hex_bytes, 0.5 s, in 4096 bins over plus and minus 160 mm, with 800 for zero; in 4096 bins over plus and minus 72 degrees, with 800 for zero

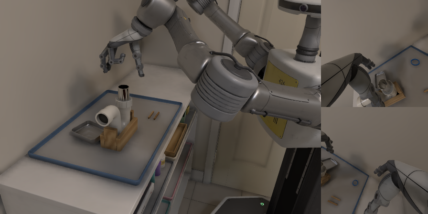R -3 206 1028, 0 100 0, -93 0 36, 104, tips 9 -10 133, 26 112 135, 7 113 135, -11 43 72. L -106 293 816, 0 100 0, 97 0 -26, 104, tips 9 10 133, 26 -112 135, 7 -112 135, -11 -43 72. Camera 539, 2 46 89, 100 -4 0

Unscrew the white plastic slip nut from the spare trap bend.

8058018018008008000008008008008008008008008008008008008007D57EFA3A8027F79FF46681F73C8047FF87F7FF7FF8E17FF800800800
